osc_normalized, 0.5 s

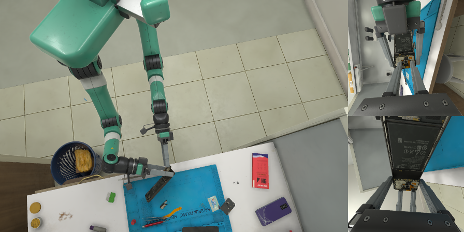R 471 -385 98, 88 36 -31, -36 9 -93, 74. L 448 -360 103, 58 -76 -28, -35 8 -93, 23. Base. Camera 494 -365 1021, -13 22 -97, 86 50 -1

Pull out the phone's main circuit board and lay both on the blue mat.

[0.047, -0.093, -0.029, 0.104, 0.173, -0.084, -0.61, 0.071, 0.256, 0.078, -0.116, 0.151, 0.087, 1.00, 0.000, 0.000, 0.000]
